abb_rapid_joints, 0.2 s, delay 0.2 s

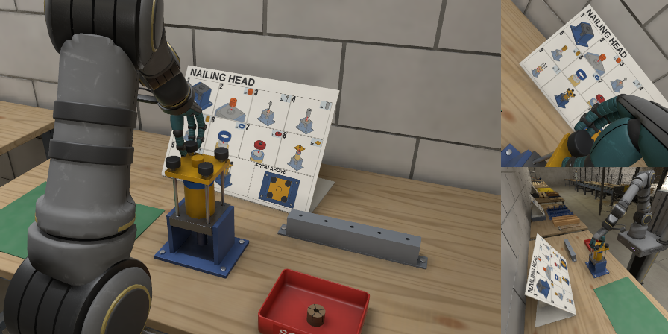R joints 4 16 29 106 -42 32 52, 521 150 221, -1 -1 -100, 100 -1 -1, 30, tips 12 18 104, 21 60 105, 5 61 105. Torso joints 570. Base. Camera -177 -264 605, 82 33 -47, 38 -92 0
MoveAbsJ [4.1,16.2,28.6,105.6,-41.7,32.0,52.1], vmax, fine, tool0;
g_MoveTo 30.2;
Set_thumb [12.2,17.7,104.4];
Set_index [20.5,60.1,105.1];
Set_middle [5.1,60.7,105.1];
Set_torso [570.4];
Set_base [0.0,0.0,0.0];

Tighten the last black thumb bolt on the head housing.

MoveAbsJ [42.8,38.7,67.8,97.1,-19.4,36.9,-29.8], vmax, fine, tool0;
g_MoveTo 30.4;
Set_thumb [12.3,18.3,104.4];
Set_middle [5.2,59.9,105.1];
Set_base [-0.1,-0.1,0.0];
